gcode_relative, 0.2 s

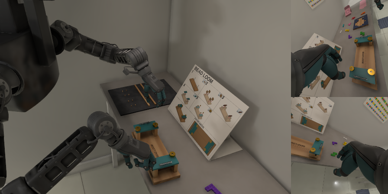R 489 -231 200, 0 1 -100, 99 14 1, 40, tips 15 19 124, 24 75 126, 6 74 126, -10 40 66. L 499 138 206, -1 1 -100, -91 42 1, 40, tips 15 -19 124, 24 -74 126, 7 -74 125, -10 -40 66. Base. Camera 587 -791 866, -11 82 -56, 99 14 0

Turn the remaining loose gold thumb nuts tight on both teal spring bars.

T1 G91 G1 X-6.0 Y-23.9 Z0.2 A-0.1 B0.2 C0.8 S40.3
T2 G91 G1 X0.0 Y0.0 Z0.0 A0.0 B0.0 C0.0 S40.1
